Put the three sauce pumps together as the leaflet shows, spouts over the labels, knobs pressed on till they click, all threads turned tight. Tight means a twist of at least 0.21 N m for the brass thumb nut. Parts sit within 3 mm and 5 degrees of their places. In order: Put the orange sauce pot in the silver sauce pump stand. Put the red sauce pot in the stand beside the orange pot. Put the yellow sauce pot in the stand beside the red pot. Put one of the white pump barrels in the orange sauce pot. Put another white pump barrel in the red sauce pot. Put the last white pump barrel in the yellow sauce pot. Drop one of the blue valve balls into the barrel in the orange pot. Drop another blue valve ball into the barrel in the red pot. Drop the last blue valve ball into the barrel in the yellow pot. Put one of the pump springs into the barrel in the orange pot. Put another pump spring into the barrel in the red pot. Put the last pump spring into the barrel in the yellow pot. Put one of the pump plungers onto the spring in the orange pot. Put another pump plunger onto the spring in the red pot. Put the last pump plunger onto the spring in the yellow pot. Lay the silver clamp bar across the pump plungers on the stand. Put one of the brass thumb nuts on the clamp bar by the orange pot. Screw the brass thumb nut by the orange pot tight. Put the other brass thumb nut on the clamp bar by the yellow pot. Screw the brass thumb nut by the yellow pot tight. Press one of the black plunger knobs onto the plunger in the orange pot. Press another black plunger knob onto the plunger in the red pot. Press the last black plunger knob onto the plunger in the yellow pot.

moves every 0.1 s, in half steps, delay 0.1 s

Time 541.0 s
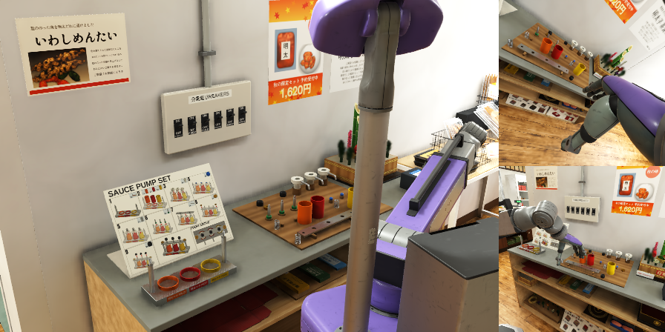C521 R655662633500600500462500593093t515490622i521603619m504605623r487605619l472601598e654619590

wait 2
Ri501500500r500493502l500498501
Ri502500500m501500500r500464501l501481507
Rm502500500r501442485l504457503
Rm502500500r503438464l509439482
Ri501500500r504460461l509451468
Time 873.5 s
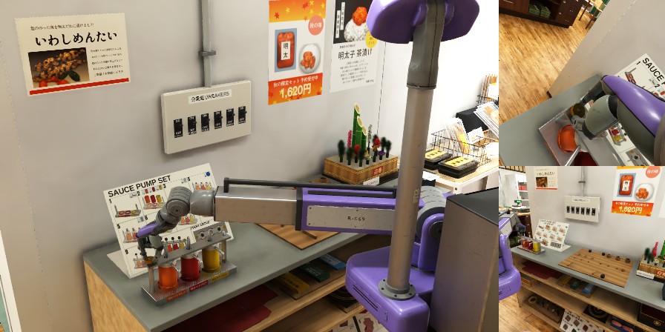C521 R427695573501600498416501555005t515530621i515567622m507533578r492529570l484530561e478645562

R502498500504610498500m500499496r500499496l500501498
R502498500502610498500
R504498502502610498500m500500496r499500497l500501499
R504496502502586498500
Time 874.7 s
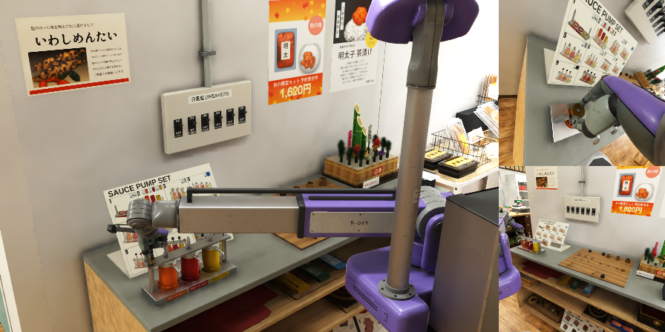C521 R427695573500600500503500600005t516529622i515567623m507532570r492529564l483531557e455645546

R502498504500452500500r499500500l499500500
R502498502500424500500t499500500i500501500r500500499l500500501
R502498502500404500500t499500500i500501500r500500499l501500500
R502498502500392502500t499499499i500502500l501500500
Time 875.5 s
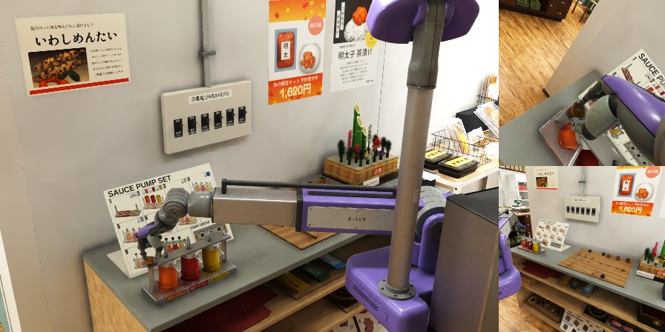C521 R427695573502600500412502547010t515526621i515571623m507532570r492529565l483531557e477645560

R500496502498388502500t500497501m500501508l500500506
R500498502496390502500
R500498502496390502500m499501506r499501503l500502507
R500496502496390502500i500501500r499501503
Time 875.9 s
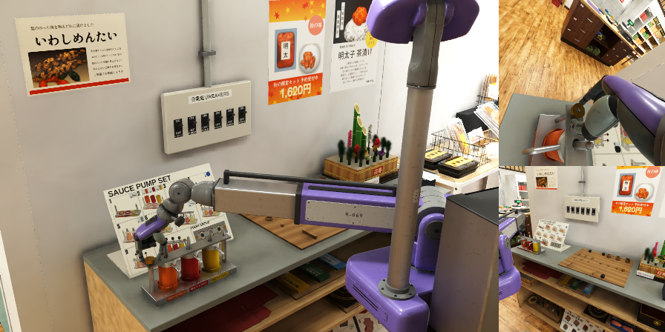C521 R427695573501600501401502483014t515523622i515571623m507533578r492530571l483531562e478645577

R500496500496396500500m500501505r499501503l500501506
R502496500496430500500m500501503r500501503l500500504
R502496500498466500500m500501503r500501503l500501502
R502496500498492500500m500501502r500500502l500501502
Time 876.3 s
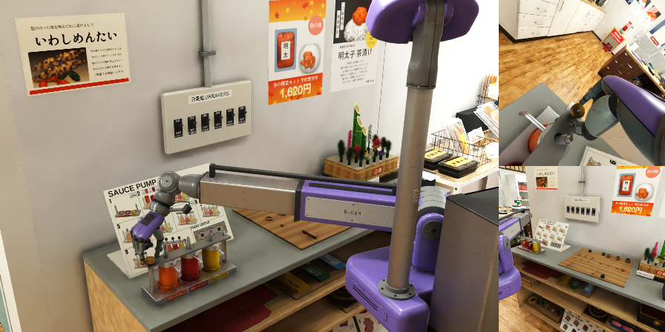C521 R426695573501600501432501427015t515522622i515572623m507534584r491531576l482532568e467645590

R502498500m500501502
Rm500502501
Rm500502501
Rt500502500i500501500
Rt500505500i500498500
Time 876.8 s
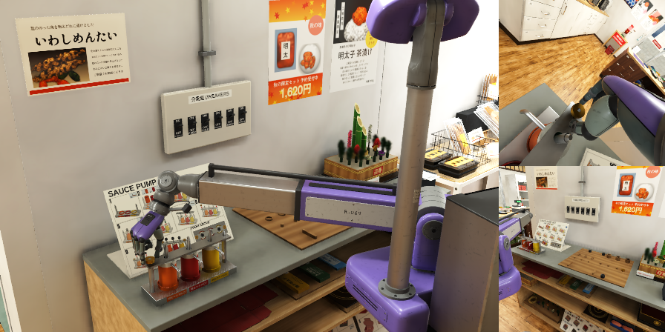C521 R426695573501600500434500425016t515522622i515572623m507536586r491531578l482532570e466645591

R500498498500502500500t500505500
R500498498500504500500t500505500
Rt500504500i500498500
R502498500500504500500t499500500
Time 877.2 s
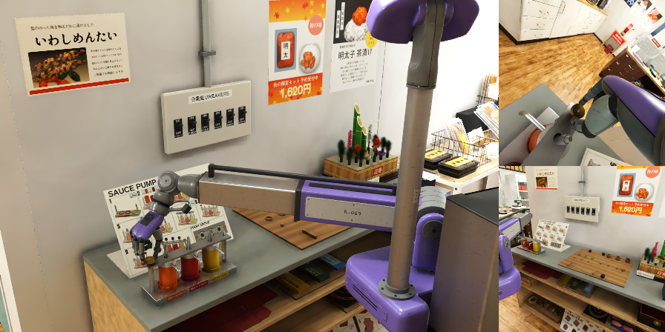C521 R426695573501600500433500426011t515527622i515570623m507537586r491531578l482532570e466645590

R502498500500506500500i500498500
R502498500500510502500
R502498500500516502500i500498500
R502498500500530500500i500498500
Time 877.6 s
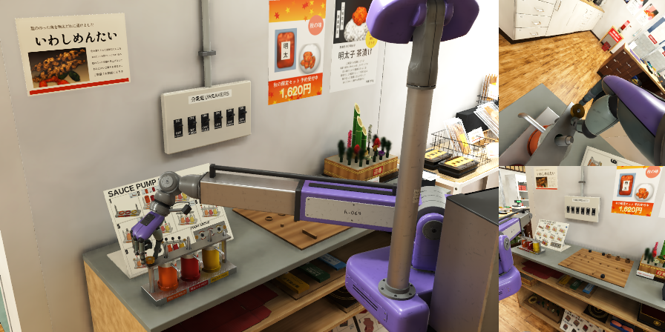C521 R426695573500600500429500429010t515527622i515569623m507537586r491531578l482532570e467645590

R502498500500546500500t500501500i499500500
R504498500502572500500t501510497i501493499m500499499r500500498l501500500
R504498500502592500500t502519493i502483496m500498496r500499496l501499497
R504496498502606500500t504524491i504476494l502499496
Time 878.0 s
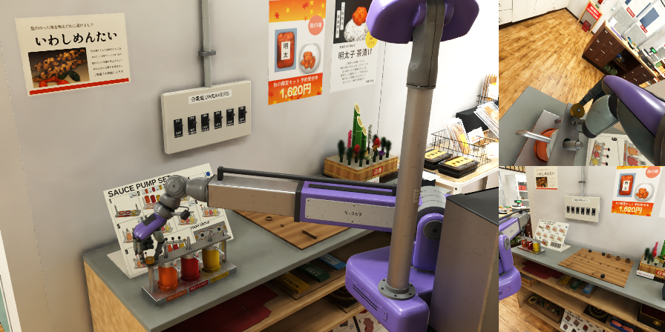C521 R426695573501600500408501460008t513529622i515568623m507536586r491531578l482532570e473645585

R502496496502606502500m500498496r500499496
R502496496502608502500m500498496r500499496l502500496
R502496496502608502500t506523491m500498496r500499496l501500496
R502496496502608500500t507523491m500499496r500499496
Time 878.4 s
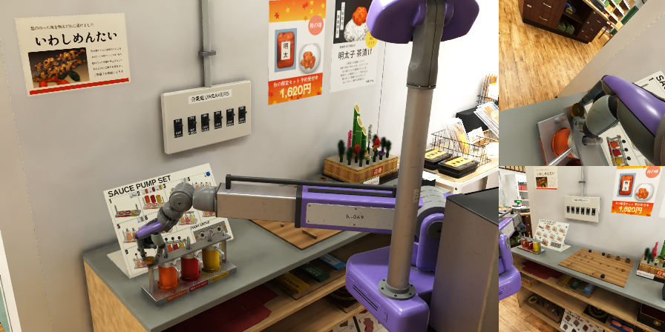C521 R427695574501600499405501531005t512530621i517566623m507534581r492530573l483531564e479645568

R502496496502608500500m500499496r500499496l501499496
R500496498504610498500t508523491m500499496r500499496l501500496
R500496498504610498500m500499496r500499496
R500496498502608498500t509523491m500499496r500499496l500500498
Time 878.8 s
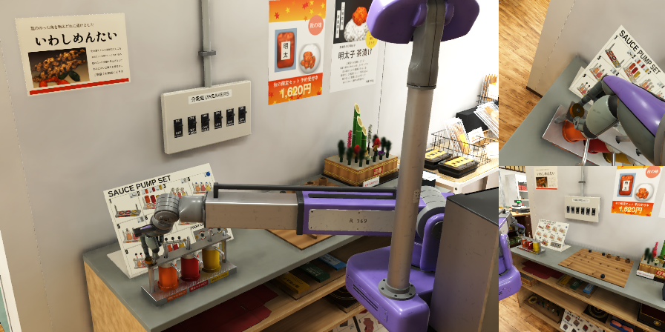C521 R427695573500600499450501587004t511530621i517566623m507532576r492529569l484531559e472645553

R500496498502602500500m500499496r500500496l500500498
R498496498502568498500
R498496500m500500497r500500497
hold
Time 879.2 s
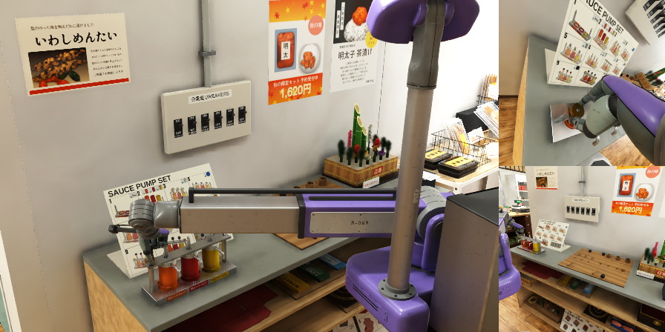C521 R427695573500600500502500600004t512530621i517566623m507531572r492528566l483531557e456645546

hold
R502498500500500500500t510523491m500501499r500501498
hold
hold
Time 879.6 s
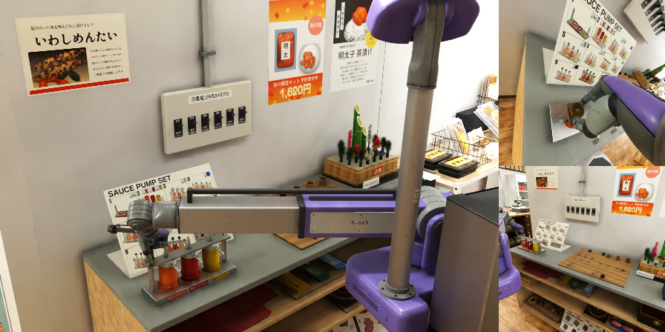C521 R427695573500600500505500600004t514530622i517566623m507532570r492528564l483531556e455645546

hold
R496496502500494500500t506521492i502481495
R496496504500488500500t502510497i500491498r500500499
R496496504500470500500t500499500i501500500r500499500
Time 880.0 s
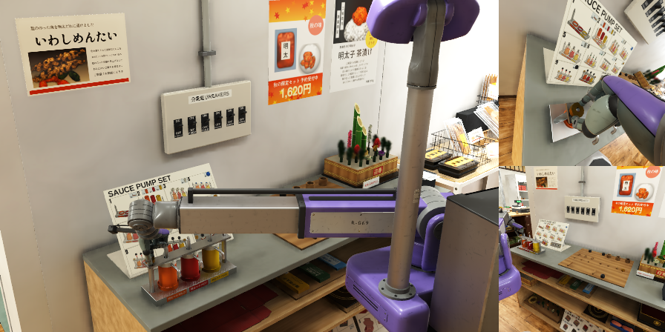C521 R427695573500600500503500600005t515529622i516566623m507533570r492529564l483531556e456645546

R496496504500452500500i501500500r499500500
R498496504498424500500i501500500r500501500
R500498502498404500500t501500500i501500500r500501500
R502496502500392502500t501500499i500502500
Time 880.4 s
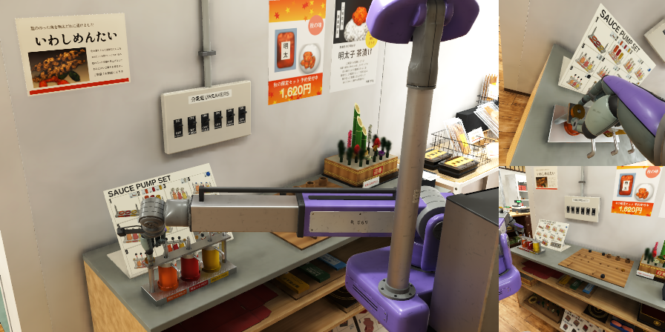C521 R426695573501600500474500596008t514527622i516568623m507533570r492529565l483531556e463645548

R502496502500388502500t500498499i500504500r500500499
R502496502500388502500t500497499
R502498502498388502500
R500498502498390502500t500498500i499500500m500500504r500500502l500500502
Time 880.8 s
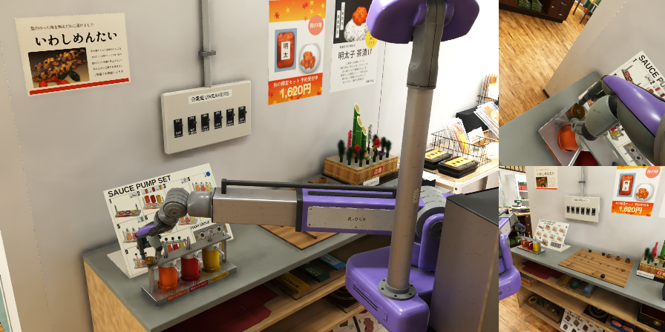C521 R426695573501600501411501545012t515524621i517571623m507533570r492529565l483531556e477645560

R500498502498388502500m500501510r499500503l499500505
R500498502498388502500t500500501i499500500m500501511r499501510l499501510
R502496502496388502500m500501506l500500506
R500496502496388500500m500501503l500501504
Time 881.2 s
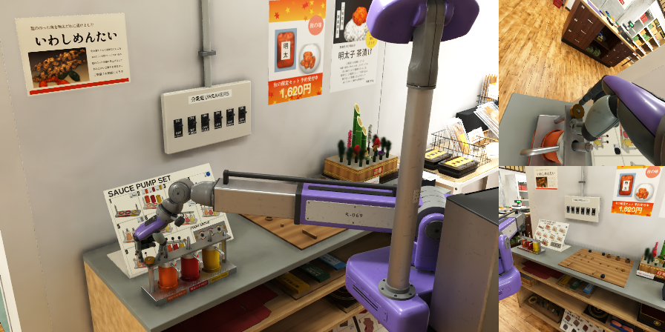C521 R426695573501600501404501473014t515523622i516571623m507533579r492529571l482531563e477645577

R500496502496394500500m500501503r500501503l500500505
R500498500496430500500r500501503l500501506
Rm500501503
R504498500498492500500m499501503
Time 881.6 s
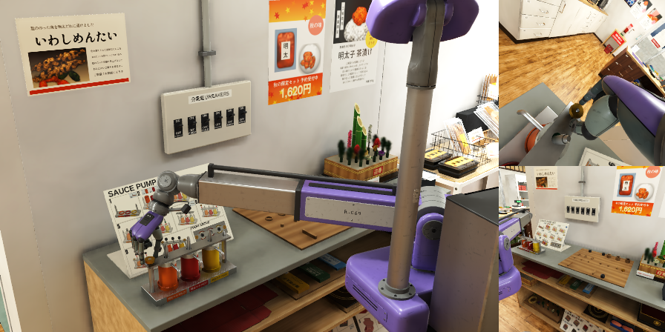C521 R426695573500600501433500426014t515523622i516571623m507534582r492531576l482531568e466645590

Rm499501503
Rm500501503
Rm500501502
R502498498500502500500t500504500i500498500
Rt500505500i500497500
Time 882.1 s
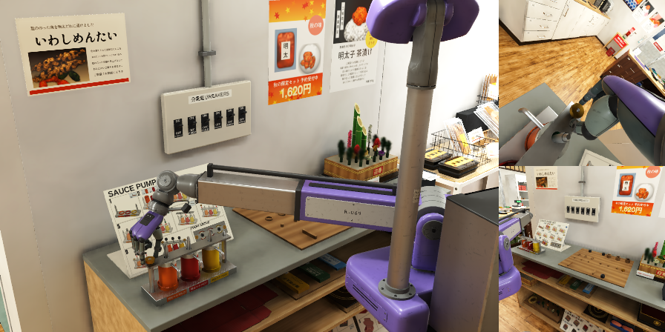C521 R426695573500600500436500423015t515523622i516571623m506535586r492531578l482532570e465645591

R504498498500502500500t500505500
R504498498500504500500t500505500i500496500
Rt500501500i500499500
R502498498500504500500t501507498i501493499m500500499r500500498l500501500
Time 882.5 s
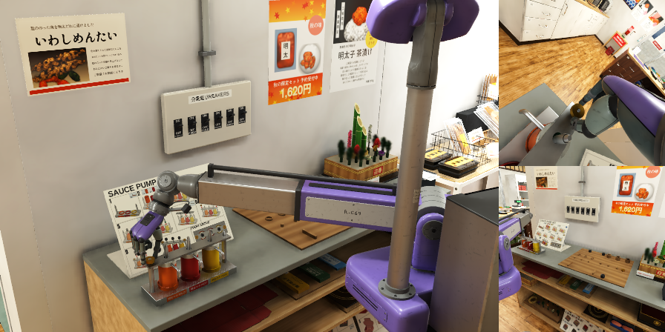C521 R426695573500600500434500425010t515527622i515569623m506536587r492531578l482532570e466645591

R502498500500508500500t502512496i502488498m500498496r500499496l501499497
R502498500500512500500t502515495i501486497l502499496
R502496500500522500500t502516495i501486497m500498496r500499496
R502496498500538500500t503517494i502483496m500498496r500499496l502500496
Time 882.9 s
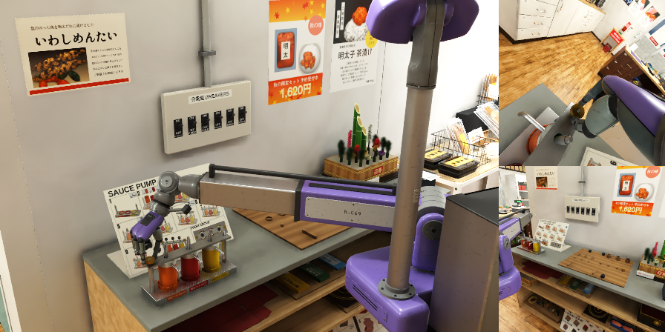C521 R426695573500600500431500428007t514528622i516567623m506534584r492530575l483531567e467645590

R504498498502560500500t504518493i503483496m500498496r500499496l501499496
R504498498502584500500t504520493i503482496m500499496r500499496l501499496
R504498498502602500500t504522492i503479495m501499496r500499496l500499496
R504496498502606502500t505523491i503478493m501499496r500499496
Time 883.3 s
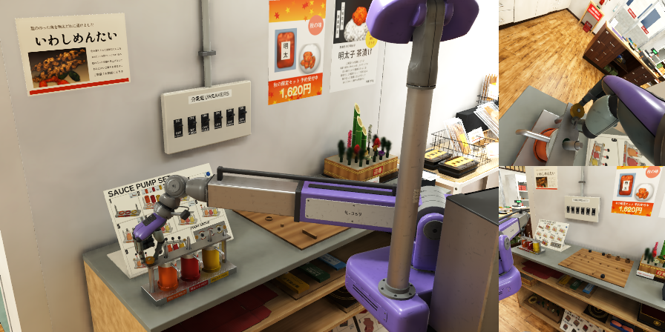C521 R426695573501600500409501459005t514529622i516567623m506533579r492529572l484530562e474645583

R502496498502608502500t505524491i503476493m500499496r500499496l500500498
R502498498502610502500m500499496r500499496l501501498
R502498496502610500500
R502496498502610500500t506525490m500500497r500500497l500501499
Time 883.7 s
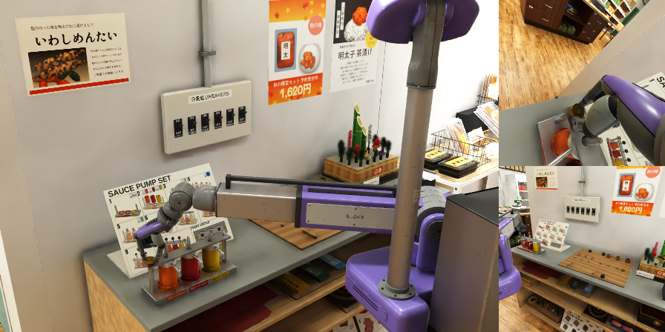C521 R426695573501600499405501530005t514529622i515566623m507532575r492528568l483530559e479645567

R502496498502610500500
R502498498504608500500
R502498498504608498500m500501498r500501497
R500496498502610498500
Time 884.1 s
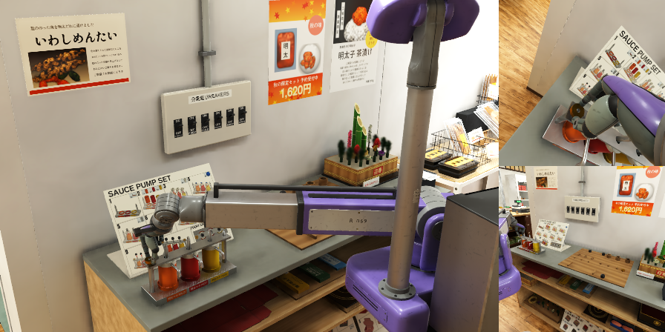C521 R427695573500600498442501581004t514529622i515566623m507532572r492528566l483531557e470645552

R500496500502588498500
R500496500502548498500
hold
hold
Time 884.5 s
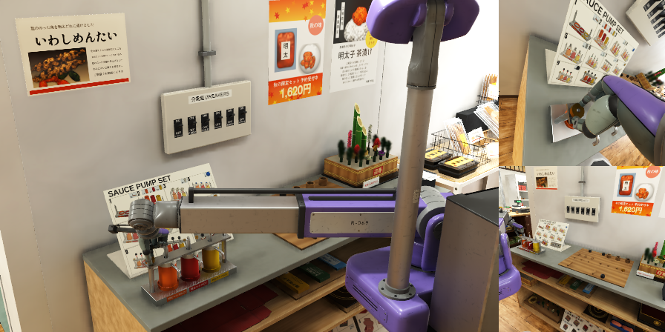C521 R427695573500600500504500600005t514529622i515566623m507533570r492529564l483531557e455645546

hold
R500496502500496500500t503513496i502488497r500500499l501500500
R500496502500488500500t499500500i500499500r500500501l500500501
R500496502500470500500t500499500i500501500r499500500l500500501
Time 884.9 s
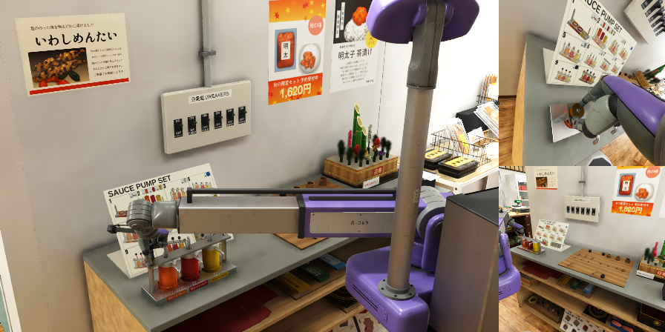C521 R427695573500600500504500600005t514529622i515567623m507533570r492529564l483531557e455645546

R500498504500452500500r500500499l500500501
R502498502500426500500t500500499i501500500r500500499l500500499
R502498502498404500500t500500499i500501500
R502498502498392502500t500497500i500503500
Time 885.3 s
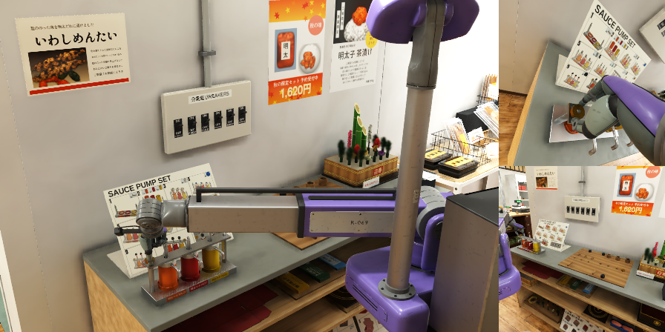C521 R427695573501600500473500596008t514526622i515568623m507533570r492529565l483531557e463645548

R500498502498388502500t500497500
R502498502500390502500i500501500l500500501
R502496502500390502500t500498500m500500503r500500503l500500504
R502498502498390502500m500502506r499501507l500500505
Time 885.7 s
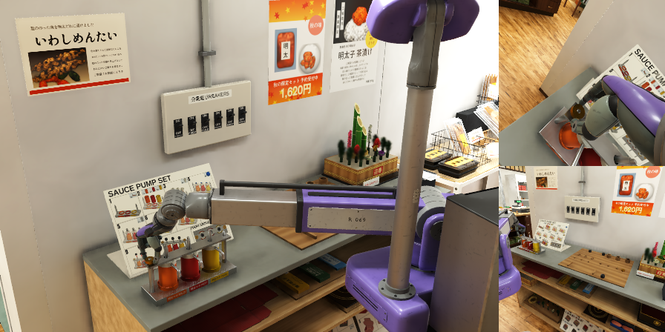C521 R426695573502600500421501561012t514524622i515571623m507533570r492529564l483531556e476645560

R500498502496390502500t501499500i500501500m500501507r499501505l500501509
R500498502496388502500m499500508r499500503l500500507
R500496502496390502500m499502509r500501503l500501507
R500496502498388502500m499503506r500501503l500501506
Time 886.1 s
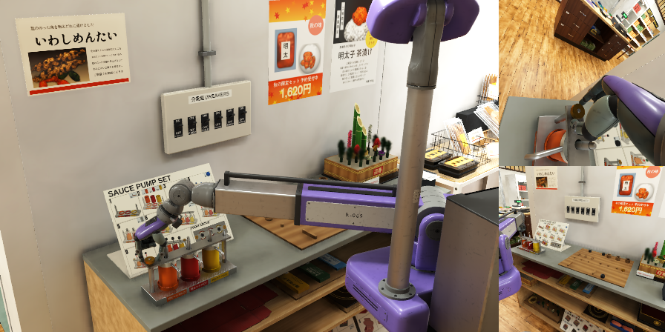C521 R426695573501600501402502483014t515523622i515571623m507533578r492530571l482531564e477645577

R500498502496394502500m500503505r500501503l500501505
R500498500496430500500m500501503r500501503l500501502
Rr500501503l501501502
Rm500500502
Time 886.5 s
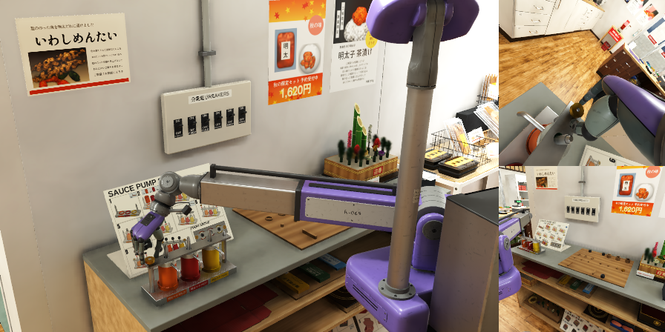C521 R426695574500600501433500426016t515523622i515572623m506536585r492531576l481532569e467645590

hold
Rl500500501
Rt500503500i500498500
R504498498t500504500i500497500
R504498498500502500500t500504500
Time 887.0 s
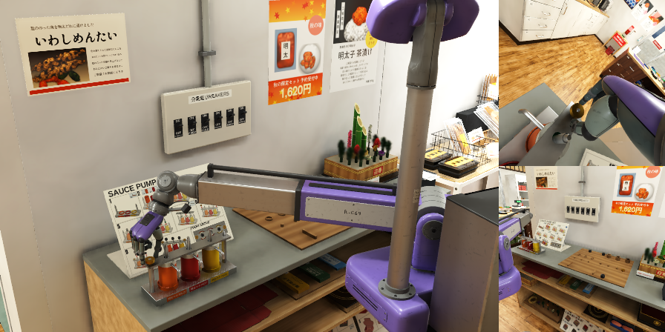C521 R426695573501600500435500424015t515523622i515571623m506536587r492532578l482532570e466645591

R504498498500504500500t500504500i500497500
R502498500500504500500t500503500i500501500
R502498500500504500500t500501500
R502498500500508500500t501506498i501491499m500500499r500499499l501500499
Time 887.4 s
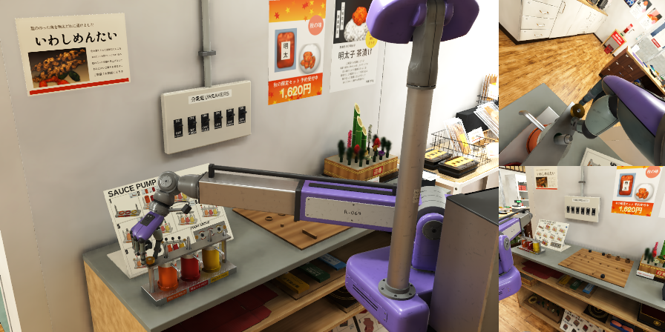C521 R426695573501600500433500426010t515527622i515570623m506536587r492532578l482532570e466645590

R502498500500512502500t501512496i501485497m500498496r500499496l502499496
R502498500500522502500t501510497i501488498
R504498500500536500500t501511497i501489498m500498496r500499496l502499496
R504498500500560500500m500498496r500499496l502499496
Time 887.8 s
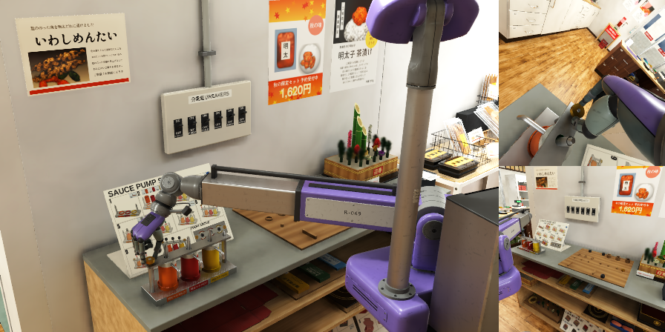C521 R426695573500600500425500434007t514528621i515567623m506534583r492531575l483531567e469645589

R504498500502584500500t503512497i502488498m500498496r500499496l501499496
R504498498502602500500t503514496i502486497m500499496r500499496l501499496
R504498498502606500500t504516495i503483496m500499496r500499496l501500497
R502498498502608502500t504518494i503480495m500499496r500499496l501500497
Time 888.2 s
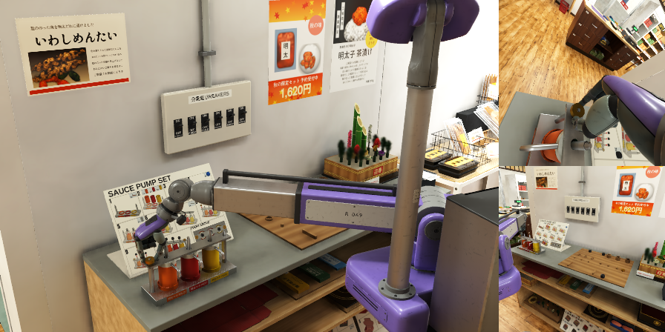C521 R426695573501600499401501485006t514529621i515567623m507533579r492529571l484530562e477645579

R502498498502608502500t504520493i503478495m500499496r500499496
R502498496502608500500t504523491i503477493m500499496r500499496l500500498
R502498498502608500500t505523491m500500496r500500496l500501499
R502498498502610500500l500501499
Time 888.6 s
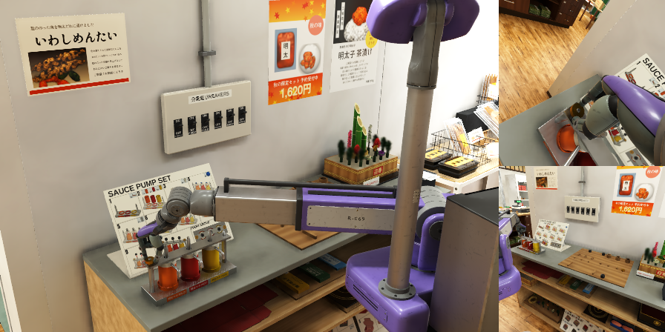C521 R427696573501600499416501555004t513529621i515566623m507532574r492528567l484530559e478645562

R502498498504610500500m500500497r499500497l500501499
R502498498502608498500
R502498498502610498500
R500496500502588498500
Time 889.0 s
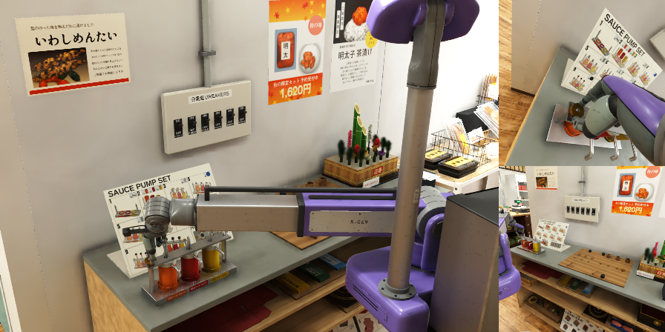C521 R427696573500600499474501597004t514529621i515566622m507532571r492528565l483531557e466645549

R500496500502550498500
hold
hold
hold
